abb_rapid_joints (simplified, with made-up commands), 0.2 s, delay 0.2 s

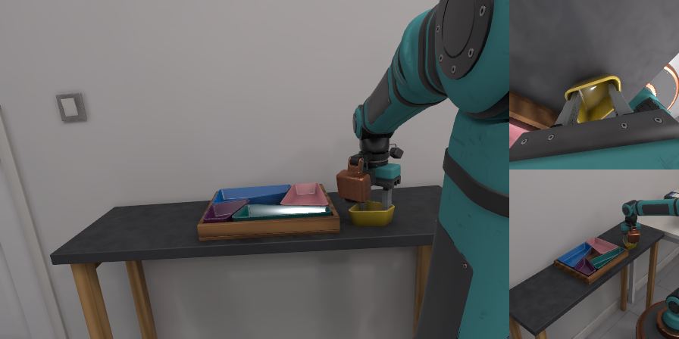R joints 8 -18 126 0 72 -143, 455 -56 31, 0 -1 -100, -71 -71 0, 50. Camera -272 198 348, 97 5 -25, 3 -100 -9
MoveAbsJ [7.9,-18.0,125.8,-0.3,71.8,-142.7], v10, fine, tool0;
g_MoveTo 49.6;

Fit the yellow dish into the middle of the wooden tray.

MoveAbsJ [7.6,-19.0,120.6,-0.4,78.0,-141.4], v200, fine, tool0;
g_MoveTo 52.2;
